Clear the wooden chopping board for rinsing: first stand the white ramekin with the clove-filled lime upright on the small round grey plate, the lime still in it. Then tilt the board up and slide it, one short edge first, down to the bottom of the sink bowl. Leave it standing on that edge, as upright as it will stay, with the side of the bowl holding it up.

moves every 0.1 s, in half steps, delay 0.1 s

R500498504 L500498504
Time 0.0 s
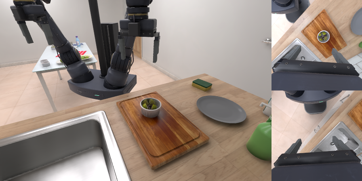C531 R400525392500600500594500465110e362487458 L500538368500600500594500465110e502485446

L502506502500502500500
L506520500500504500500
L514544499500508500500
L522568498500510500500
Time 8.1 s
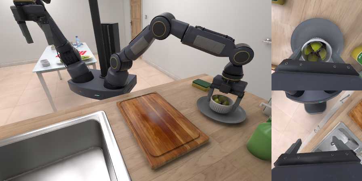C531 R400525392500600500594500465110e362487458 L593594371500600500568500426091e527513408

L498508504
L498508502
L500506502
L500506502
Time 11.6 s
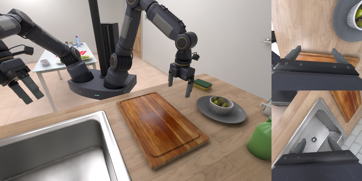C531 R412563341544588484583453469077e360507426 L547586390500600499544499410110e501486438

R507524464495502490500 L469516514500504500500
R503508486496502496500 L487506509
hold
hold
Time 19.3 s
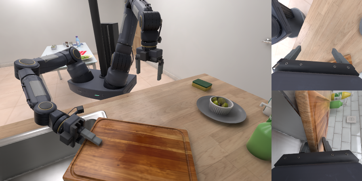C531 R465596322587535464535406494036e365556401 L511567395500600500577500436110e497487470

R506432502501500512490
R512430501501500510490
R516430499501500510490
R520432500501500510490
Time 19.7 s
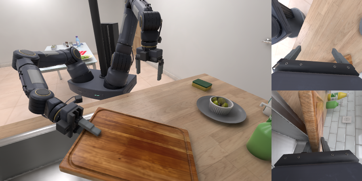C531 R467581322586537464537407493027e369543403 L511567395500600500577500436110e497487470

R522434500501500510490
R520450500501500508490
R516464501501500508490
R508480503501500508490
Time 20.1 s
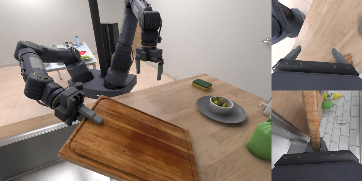C531 R471570321585538464539408493020e374537405 L511567395500600500577500436110e497487470

R504488502500500504490
R500494504500498502490
hold
R500496504
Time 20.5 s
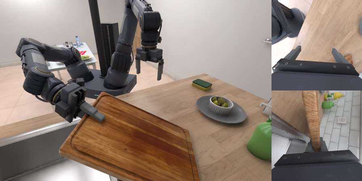C531 R472567321584541464541409493020e377534405 L511567395500600500577500436110e497487470

hold
R500492504500500502500
R504480506501502508500
R507462511503504516500
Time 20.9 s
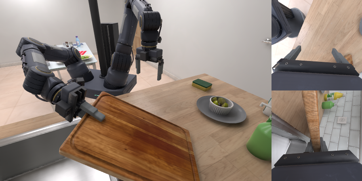C531 R473566321583543464543410492020e378533406 L511567395500600500577500436110e497487470

R511442517506506525500
R508430523508510531500
R508422527509512535500
R499428532510516531500
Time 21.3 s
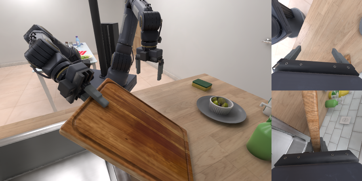C531 R475553325569560461560421485020e392520414 L512567395500600500577500436110e497487470

R487436537508520527500
R466442545508522523500
R445446554507524517500
R429452560505524510500
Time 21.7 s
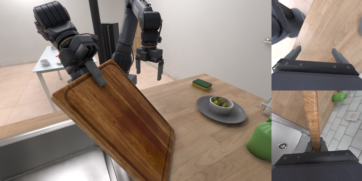C531 R471543332552573456569434471020e398512421 L512567395500600500577500436110e497487470

R417452563504524506500
R407458561502526504500
R407458559500526502500e442442576
R407460557500524500500e440452571
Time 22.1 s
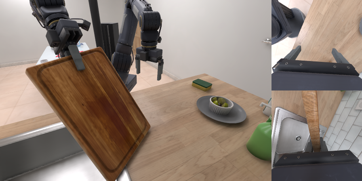C531 R450535346534580451568443454020e387494440 L511567395500600500577500436110e497487470

R404464548502526500500
R401466538502528500500
R399470528502530502500
R402472518504532502500
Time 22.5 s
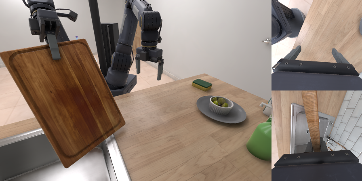C531 R432531353521584449560448439020e380488449 L511567395500600500577500436110e497487470

R403472510506534504500
R413482503509530507500
R426498496511526507500
R443524491517522509500
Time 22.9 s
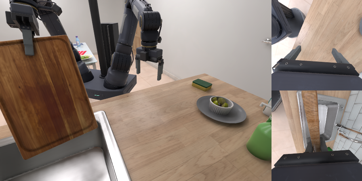C531 R410529355501590457546462420020e379487451 L511567395500600500577500436110e497487470

R463546487519516512500
R481566484521510512500
R495570482519506508500
R503568484514502505500
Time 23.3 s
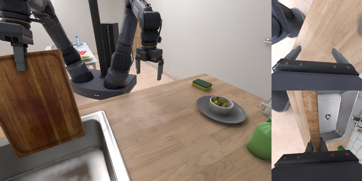C531 R405540351490595472541478411020e383492443 L511567395500600500577500436110e497487470

R505566486508500505500
R505558490504500502500
R507550493506500502500
R504542494
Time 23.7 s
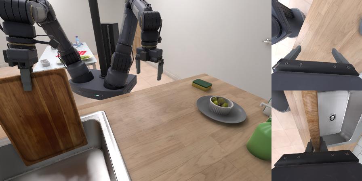C531 R406557347487597479541486410020e387498434 L511567395500600500577500436110e497487470

R502538498504500502500
R500528500
R500516502
R500506504
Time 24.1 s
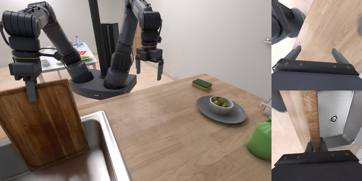C531 R407564346486597480541487410020e388500432 L511567395500600500577500436110e497487470

R498500506502500500500
R498494506
hold
hold
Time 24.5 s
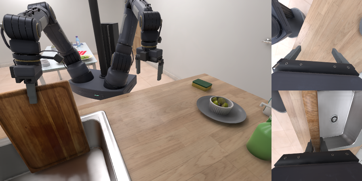C531 R407565346487597480541487410020e388500431 L511567395500600500577500436110e497487470

R500494506
R500498506
R500502506
R498504504
R498504504
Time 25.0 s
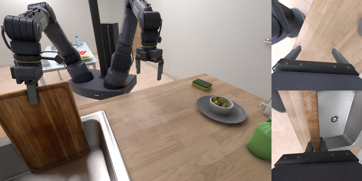C531 R407566346486597480541487410020e388500431 L511567395500600500577500436110e497487470

R498504504
R500504506
R500492504498500500500
R498492504500500500500
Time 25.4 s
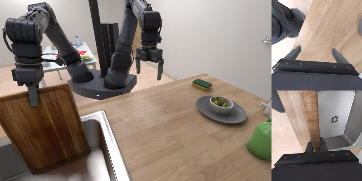C531 R408568346486597479541487410020e388500431 L512567395500600500577500436110e497487470

hold
hold
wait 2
R498492504502500500535
R498498506504500500500
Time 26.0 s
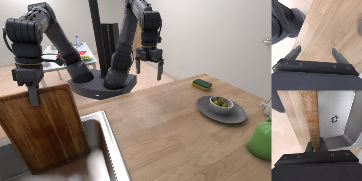C531 R407568346486597480541487410020e388500431 L511567395500600500577500436110e497487470

hold
hold
hold
hold
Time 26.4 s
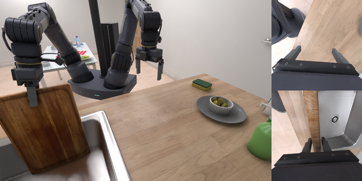C531 R407567346486597481541488410048e388501430 L511567396500600500577500436110e497487470

hold
hold
R500496504500500500540
R502484506500500500540
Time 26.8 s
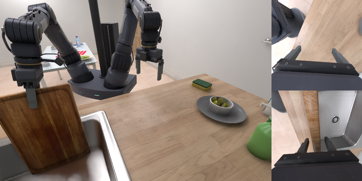C531 R407568346486597481541489409055e388501430 L511567395500600500577500436110e497487470

R503466508500500500540
R507438515498500500540
R508416525498500500540
R503410538492500497534
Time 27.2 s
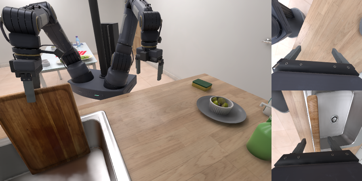C531 R408558348486597481541488410083e389500432 L511567395500600500577500436110e497487470

R496420552486500495500
R485434567481500490500
R478448572479500490500
R479464561483500493500
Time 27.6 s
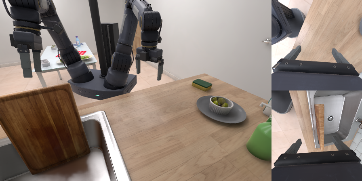C531 R406542361491594468540474412110e380487452 L511567395500600500577500436110e497487470

R487478539488500495500
R494490520494500496500
hold
R498498502500500500500
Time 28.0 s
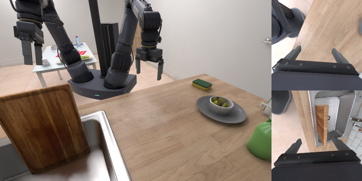C531 R405539366494593463539468414110e376485459 L511567395500600500577500436110e497487469

hold
hold
hold
hold
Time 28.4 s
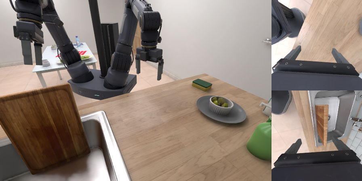C531 R405539366494593463539468414110e376485459 L511567395500600500577500436110e497487470

hold
hold
hold
hold
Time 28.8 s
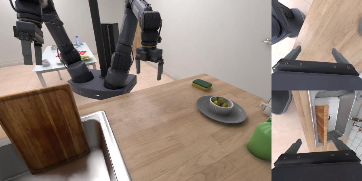C531 R405539366494593463539468414110e376485459 L511567395500600500577500436110e497487470

done
